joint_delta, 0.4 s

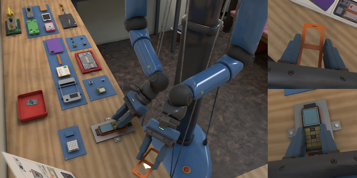R joints -50 -9 90 -49 -79 -87, 403 -87 41, 63 -41 -66, -55 -83 0, 32. L joints -16 -10 103 -15 -46 -160, 533 128 113, 76 -3 -65, -3 -100 1, 47. Torso joints 775. Base. Camera 933 339 796, -63 -42 -66, -56 83 1

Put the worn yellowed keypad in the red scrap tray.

R567463593510513412497 L499500500499500501490 B500500500
